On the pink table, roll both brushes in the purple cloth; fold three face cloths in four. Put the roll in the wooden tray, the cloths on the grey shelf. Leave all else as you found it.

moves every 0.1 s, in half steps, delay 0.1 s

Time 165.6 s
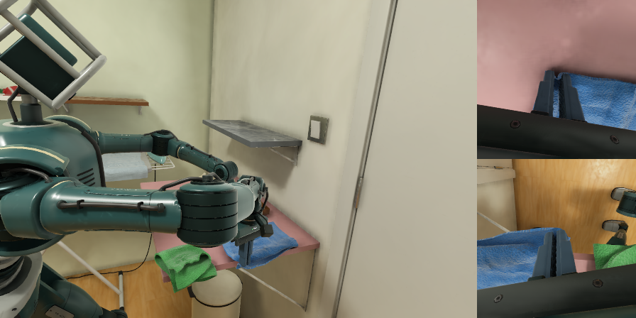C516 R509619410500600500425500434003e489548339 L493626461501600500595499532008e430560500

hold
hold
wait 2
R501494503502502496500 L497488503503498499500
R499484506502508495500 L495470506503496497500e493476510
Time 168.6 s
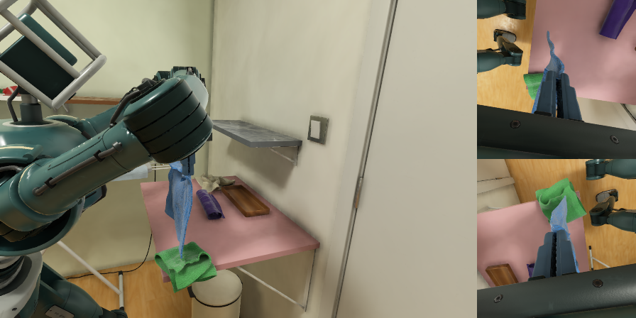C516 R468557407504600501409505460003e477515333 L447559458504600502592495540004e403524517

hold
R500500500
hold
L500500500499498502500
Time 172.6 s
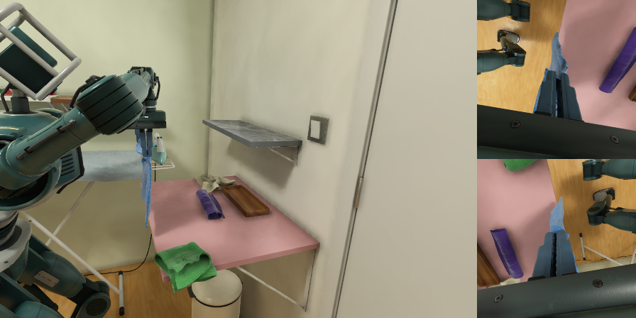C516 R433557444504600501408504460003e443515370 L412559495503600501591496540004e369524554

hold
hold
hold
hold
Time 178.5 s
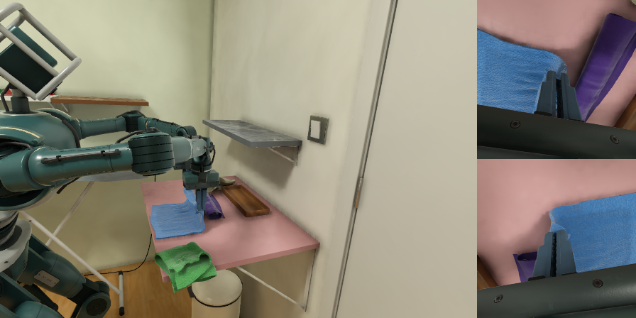C516 R470605460504600502408504460003e455540386 L450607512504600502592496538004e384548550

R454506481502500495500e496488474 L459510484502504495500
R454508481502500496500e496490474 L458512486502504495500
R455512482502500496500 L461514485502504496500
R457516483 L464518484501504498500
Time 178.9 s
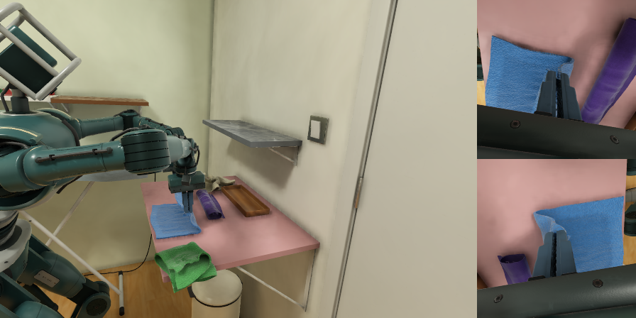C516 R460607456507600503408508461003e454538381 L441609508507600503593492535004e379549554

R457520483 L465520486500504500500
R457524483499502502500 L466524487499504502500
R462530483 L468528488499504502500
R465534484499502502500 L471530487499504502500
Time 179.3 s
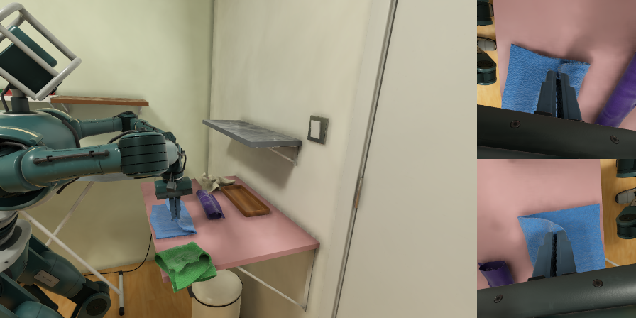C516 R451612452507600503408508461003e454540378 L434614505507600502594493533004e377551556

R466538487499502506500 L474534490500504504500
R472538489497502507500 L477536492499504506500
R480534491498502505500 L485532493498504505500
R487526494498502504500 L491524496498502505500
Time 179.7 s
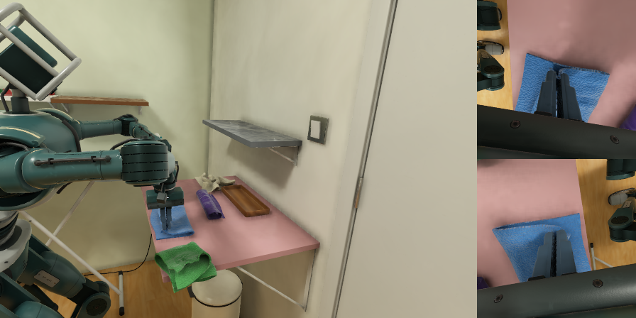C516 R445620450503600501407503463003e455544378 L429622504503600502595497530004e376555556

R493514497e500498504 L494512499
Re500496500
L500500500e502496501
Le500492500
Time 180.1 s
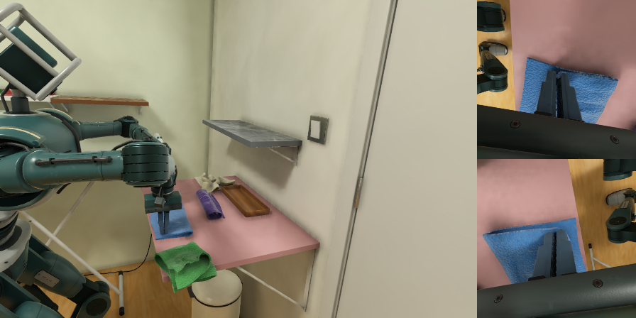C516 R444622449502600501407502463003e455544378 L428623503501600501595498531004e376556556

hold
hold
R501510498499500502500 L499508502499502502500
R499516497498500504500 L497516501498502504500
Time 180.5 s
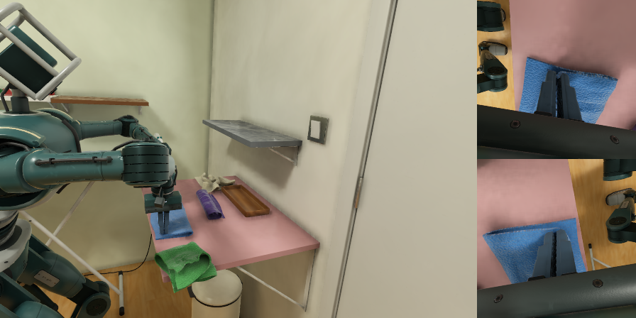C516 R444622449502600501407502463003e455544378 L428624504501600501595499530004e376555556

R499514497
L500504500
L500502500
hold
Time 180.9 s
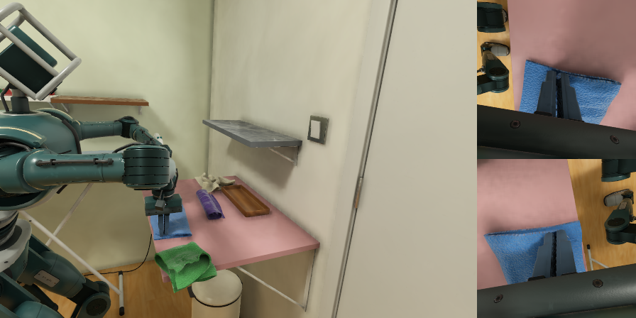C516 R444624449500600500407500463003e455545379 L428625504500600500595500530004e377556556

R500502500500500500511 L498502499500500500510
R496502498 L496502498
R493502497499502502515 L492502499500500500513
R493500497 L490502498
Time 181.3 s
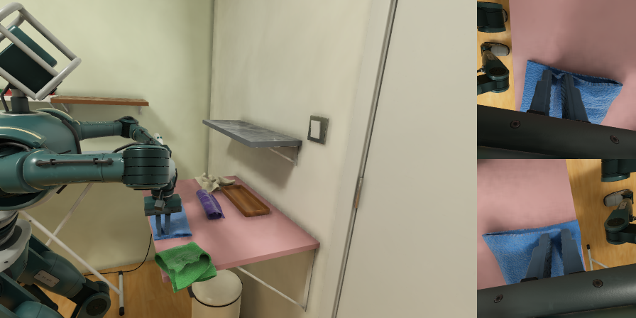C516 R443624449500600500407500463022e455545379 L427625503500600500595500530023e376556556

R493500497500500500509 L492502499500500500509
R491502496 L492502499
R493502497500500500509 L493502497500500500509
R493500497 L491502496
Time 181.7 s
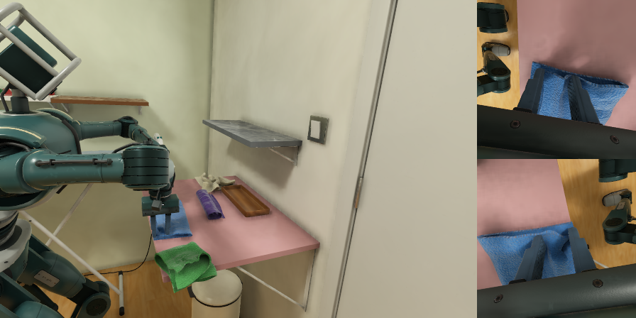C516 R441624448500600500407500463039e455545378 L425625503500600500595500530040e375556557

R493500497 L493500497
hold
hold
hold
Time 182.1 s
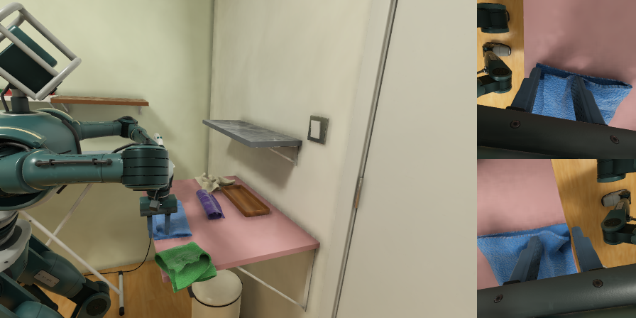C516 R441624448500600500407500463040e455545378 L424625502500600500595500530040e375556557

R496488498 L498488499
R495472498500498500500 L496472500500498500500
R498462499500492500500 L494462499500490500500
R500462500500484500500 L492460499501482498500
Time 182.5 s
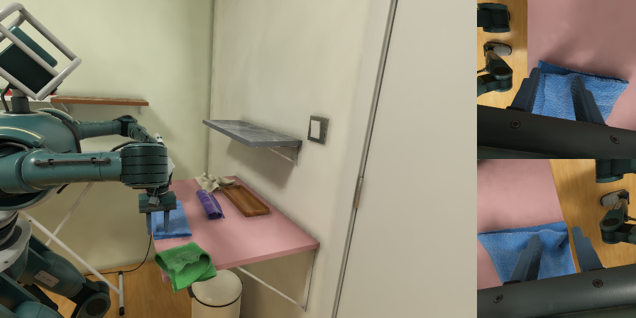C516 R440620447500600500407500462040e454544377 L423621502500600500595500532040e375555557

R503464503500478500500 L491464500500476496500
R506466507500474500500e496478498 L489468506500470496500
R509470509500472500500 L487470509500468496500
R511474509500472500500 L486474511500468496500
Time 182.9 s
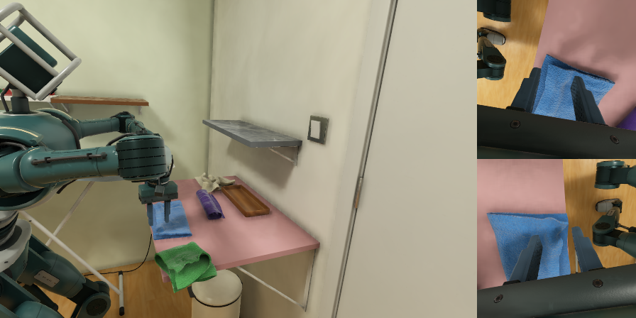C516 R441612448500600500417500445040e453539376 L421613503504600501585496552040e371551560

R516476514500472500500 L483478514500468496500e475482513
R519480515500472500500 L481480518502468496500
R525484518500470500500 L479484521502468496500
R526490520500472500500 L479490523500468496500
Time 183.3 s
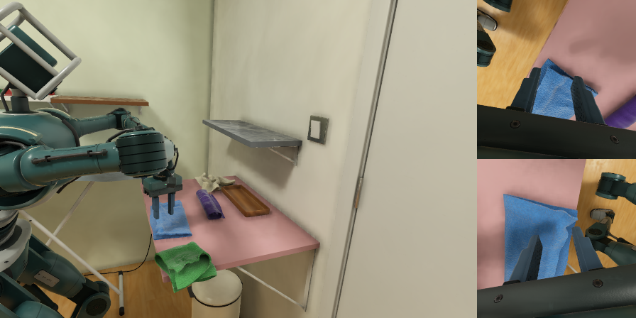C516 R445607452500600500431500428040e454538378 L417608507507600503570493571040e365548562

R522494519500478500500 L481494522499474497500
R518498515500484500500 L486498516501482498500
R510500507 L492498507
L497500503500498500500
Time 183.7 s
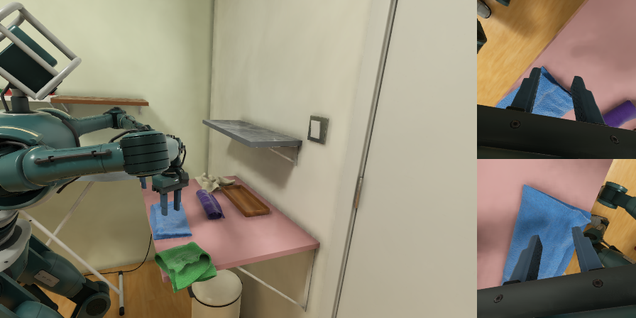C516 R449606455500600500440500420040e454539381 L414608510508600504559492580040e360548564

L500500500
hold
hold
hold
R501500512500492500500 L502502496498492499500
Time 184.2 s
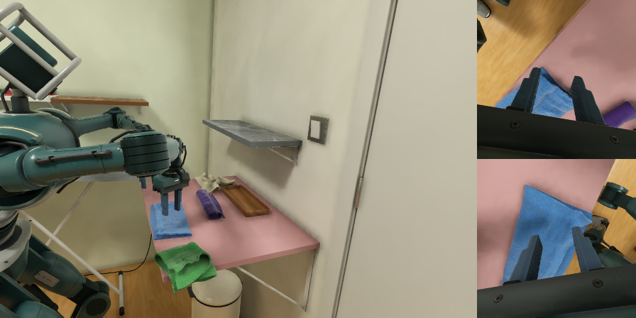C516 R449606455500600500440500420040e454539381 L414608510508600504559492580040e360548565

R503500523499484502500 L505504494499484497500
R503502537498478504500 L509506491498476495500
R504504546498472504500 L508508488499470493500
R501506551501468503500 L510510487497466492500
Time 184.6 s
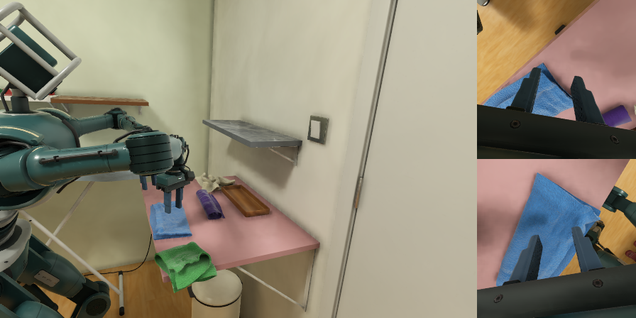C516 R450607462498600499454498411040e455540388 L415609508511599504545491589040e362549564

R499506552501468503500e498506554 L511510485497466492500
R498506554500468504500e496506557 L511510485497466492500e514500493
R497506556498468504500 L511512485499466493500
R495510555500470504500 L511512485498466495500
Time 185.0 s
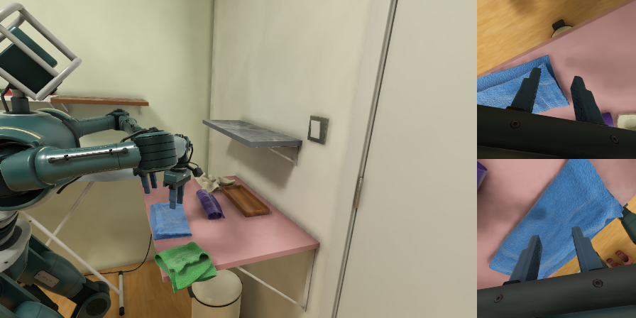C516 R449608474495600498477497403040e454542400 L417611505515599506520491598040e366549562

R493512554500470504500 L511514485496466494500
R491512555500468504500 L511514485497466492500
R487514558502466505500 L512514483497468492500
R486520560502466505500 L512516483495470491500
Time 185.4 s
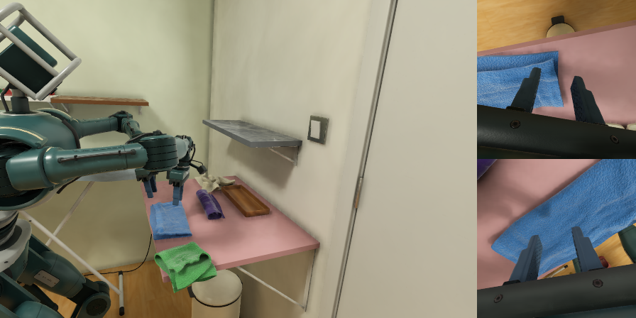C516 R447611486491600497501497400040e451547413 L420614502518598508494493600040e370552560

R486524560501466507500e475520565 L514518484495472491500
R483528562501466507500 L514520484495470491500
R483530558501468507500 L514520484496472494500
R485526548502472505500 L513518486496478494500
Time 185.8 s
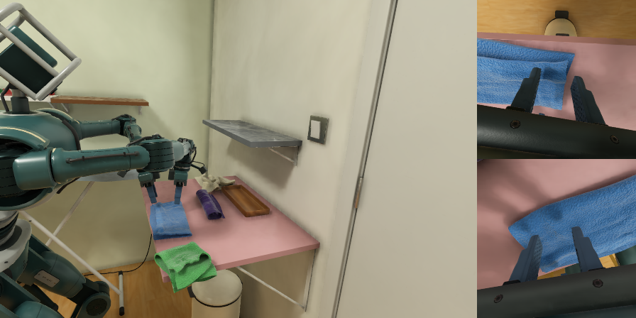C516 R444617499487599494526498403040e445553428 L423618498522597510472497596040e374555558

R488518536503480503500 L509512489498484495500e515502491
R494508519502490501500 L502506495499492497500
R498502505
R500500500500500500500
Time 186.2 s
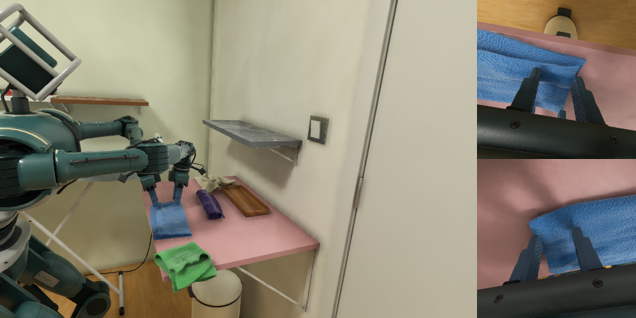C516 R442619504486599494535499407040e441556433 L424620497524597510465499594040e376556556

hold
hold
R500506500 L502506501
R501512503 L502512501
R501516503 L502516501
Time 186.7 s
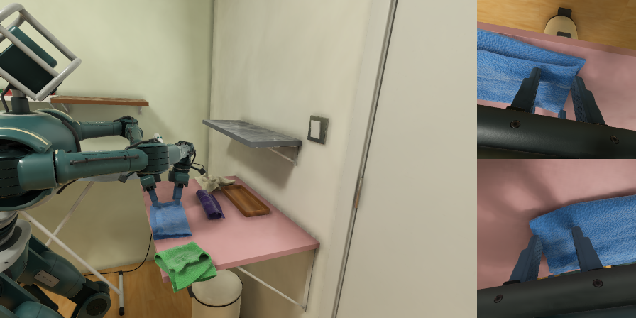C516 R442620504486599494535499406040e441556433 L424621497524597510465499594040e376556556

R501518503 L502518501
R499518502 L502518501
R499516502 L502516501
R500510500 L500512500
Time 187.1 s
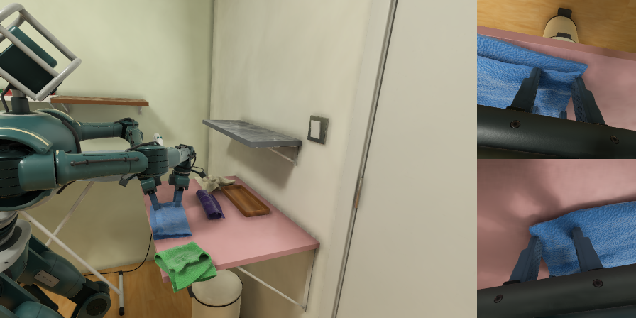C516 R442624504486599494535499406040e441559434 L425625497524597510465499594040e376558556

R500508500 L500508500
hold
hold
R500506500500500500494 L501506498499498502494
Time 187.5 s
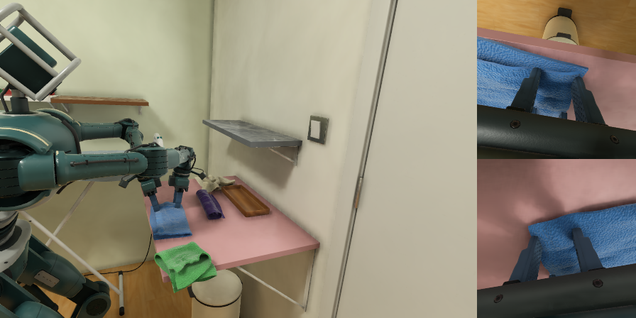C516 R442624504486599494535499406040e441559434 L425625497524596511465499594040e376559556

R501506498500500500490 L501506498499498502490
R502506496 L501506498500500500500
R502504495499500502492 L502506496500502500491
hold
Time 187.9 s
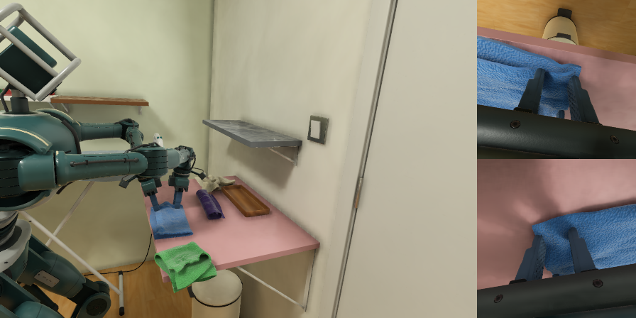C516 R442624504486599494535500406026e441559433 L425625497524596511465499593027e377559556

R502506495500500500494 L500506496499500502495
R502506495 L500504496
R502504495498500499494 L501506494500500500493
R502504495
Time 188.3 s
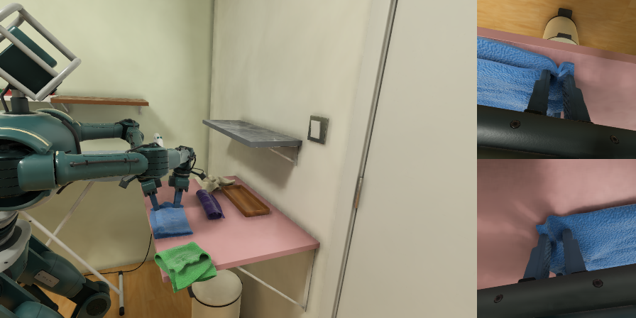C516 R442624503486599495535500406017e442559433 L425625496524597511465498593018e377559555

R502506495499500502496 L500506496499500502497
R502506495 L501504494
R502504495
hold
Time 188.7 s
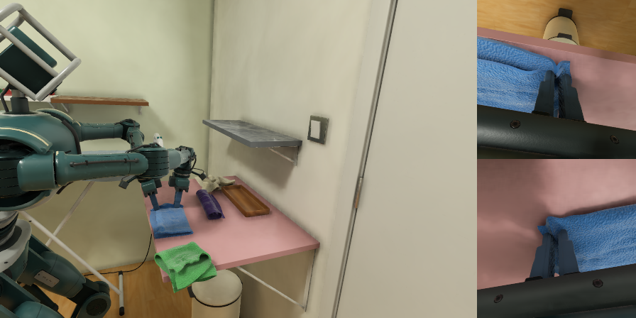C516 R443624503485599494535500406007e442559432 L425625495524597511464498593007e378559555

hold
hold
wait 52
R502496495502502501500 L501496494502500501500
R505486489505502502500e516484474 L502486490505500502500
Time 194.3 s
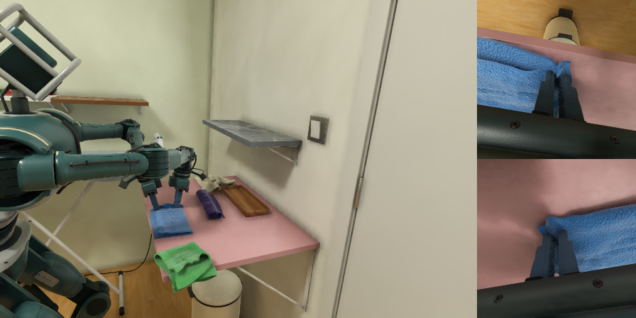C516 R443624502485599495535500406006e443558431 L425625495524597511464498593007e379559554

R507474484511502505495 L505474485507498503500
R508466482515502507500 L506464481509496504495
R508464477516504507500 L508462477513496506500
R508464473516504507500 L510464474513496506500
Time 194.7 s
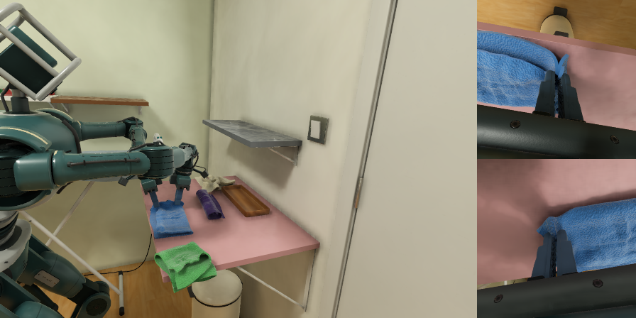C516 R444617498481598505533511406004e449555421 L427618491520596519463490592004e386555548

R510468469515502507500 L511470472513496506500
R512472468515502507500 L510472469513496506500
R513478466516504507500 L510478467513496506500
R512486464516504507500 L511486466513496506500
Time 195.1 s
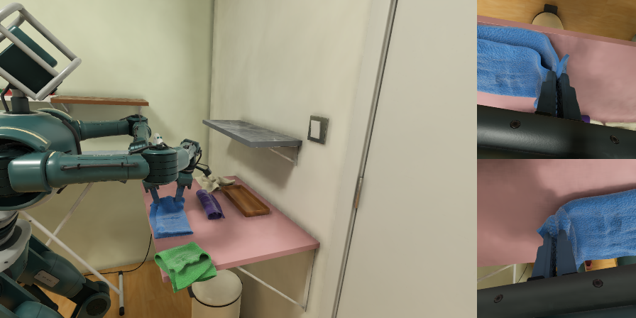C516 R447611491477596516530523408004e454554407 L429612484515595528461480590004e394551538

R513490462516502507500e513506431 L512490464513496506500e537486442
R514492460516502507500e513504433 L513490462513498506500e534482439
R514494460516502509500 L511494461513498506500e531474437
R514498460516502509500 L511498461513496506500e528472434
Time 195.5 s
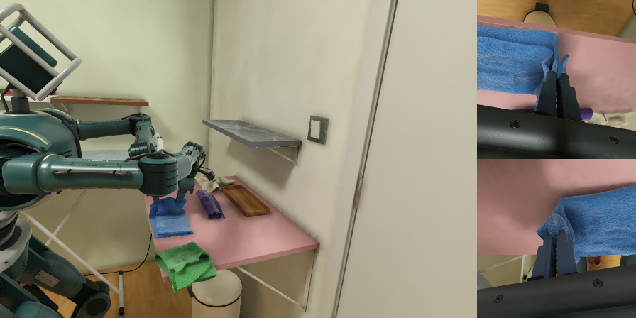C516 R450609482472592528527535410004e456556392 L432610476511592537460470586004e402547525

R514502460515502507500 L513502462511496505500e523482438
R514508458513502506500 L513508462509498504500e520490441
R514514460513502506500 L512514464509498504500e516488439
R513518462513502506500 L512516464509498504500e515494439
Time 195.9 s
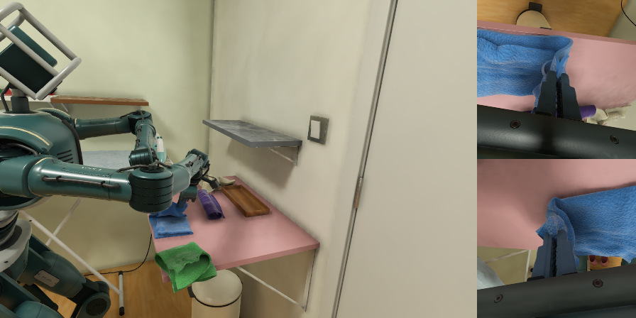C516 R453610474468587537524545414004e455559379 L434611468507589544459462583004e406543512

R512520464511502505500 L511520466509498504500
R511520466509502504500 L510522467507498503500
R510526467509502504500 L510526469507498503500
R510530469509502504500 L509528471505498502500
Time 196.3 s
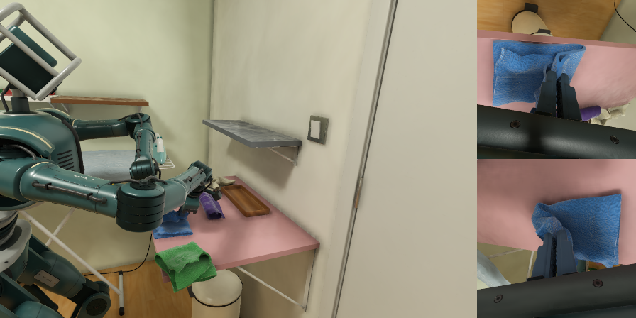C516 R455615466466583544521552418004e453564369 L437616461503587550459456580004e409547500

R508526477507502503500 L507526479505498502500
R505520485 L505520485
R503512493502500501500 L501510492
hold
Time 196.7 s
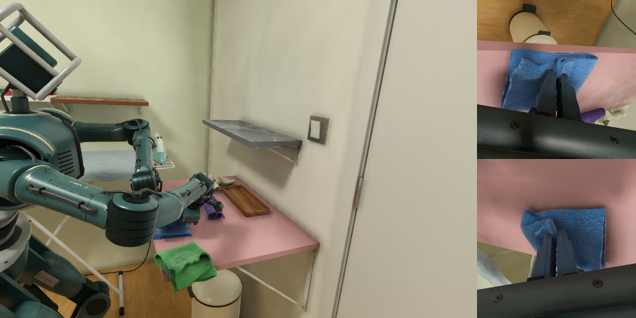C516 R456619462465581547520556419004e452567365 L438620457502585552458454578004e410550494

hold
hold
R498498504500500500510 L498500504500500500510
R499494506500500500520 L497498507500500500520
R499494508 L496496509
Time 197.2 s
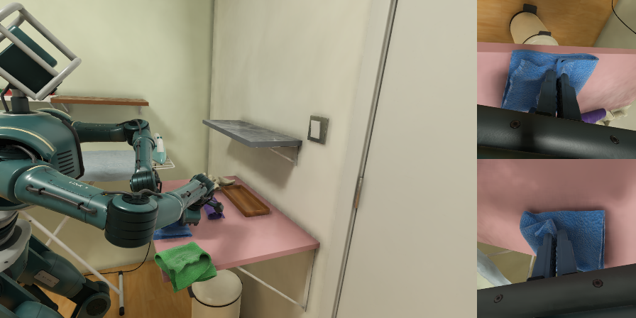C516 R456619463465581547520556419011e452567366 L438620458502586552458454578014e410550495

R498494510500500500519 L496494509502500501516
R498494510 L496494509
R499494508 L497496507
L498498504
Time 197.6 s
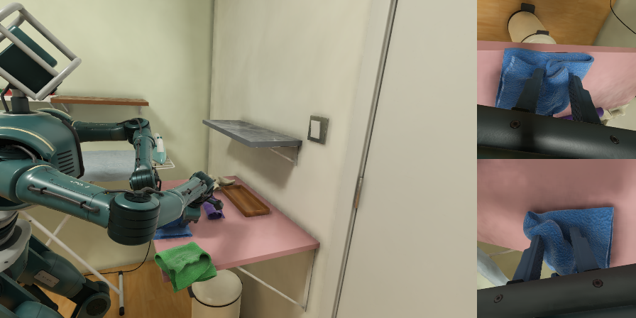C516 R456618464465581547520556419034e452567367 L437619459502585552459453578034e409549497

R499498502
hold
hold
R502500495 L502498495
R506500487 L503496488
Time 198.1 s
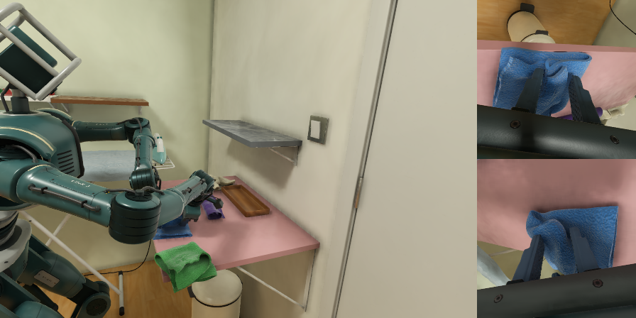C516 R456617465465581547520556419034e452567367 L437619460502585552459453578034e409549497

R509498480 L506494481
R509496475 L511494476
R510494474 L512492473
R512494473 L512492474
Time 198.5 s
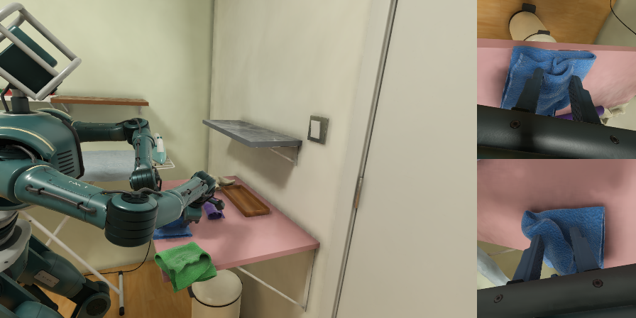C516 R458617460465581547520556419034e451566363 L439618455502585552458453578034e410549492

R512492473 L511490472
R512492473 L511490472e500528480
R511490476e498496490 L511488476e500574491
R510490478e495488482 L508492486e498582495
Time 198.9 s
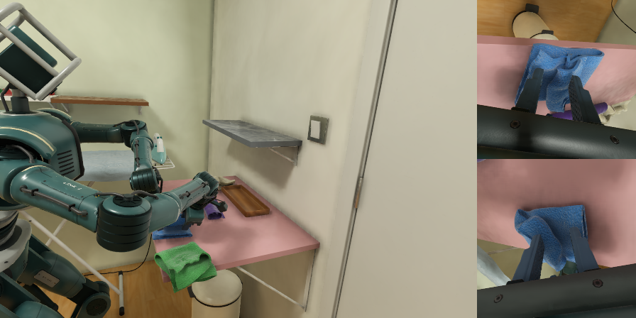C516 R460615455465581547520556419034e450566359 L441615449502585552459453578034e410557488

R507492485 Le497548497
hold
hold
R500502500
